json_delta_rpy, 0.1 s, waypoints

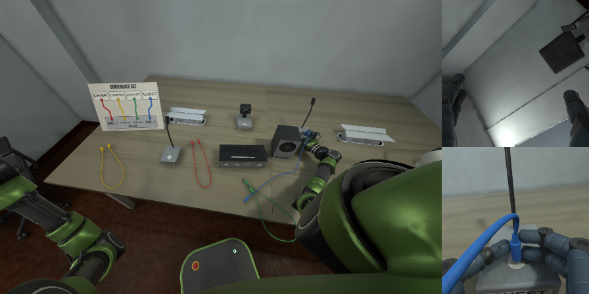R 589 -724 807, 89 -43 -16, -44 -90 0, 8, tips 0 -13 129, 12 12 131, -12 13 131. L 570 628 1126, 82 57 4, -39 60 -70, 126, tips 0 75 145, 12 -74 147, -12 -74 147. Base. Camera 106 -22 1476, 60 -18 -78, -28 -96 0

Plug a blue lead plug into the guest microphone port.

{"right": {"position": {"x": -1.1, "y": 0.4, "z": -3.0}, "rotation": {"roll": 0.2, "pitch": -0.5, "yaw": 0.0}, "grip": 0.16, "thumb": {"thumb_x": 0.0, "thumb_y": -7.0, "thumb_z": -1.0}, "index": {"index_x": 0.0, "index_y": 8.0, "index_z": -1.0}, "middle": {"middle_x": 0.0, "middle_y": 7.0, "middle_z": -1.0}}, "left": {"position": {"x": 0.3, "y": -0.1, "z": -0.1}, "index": {"index_x": 0.0, "index_y": -0.1, "index_z": 0.0}, "middle": {"middle_x": 0.0, "middle_y": -0.1, "middle_z": 0.0}}, "base": {"forward": 0.1, "left": 0.4, "turn_left": 0.0}}
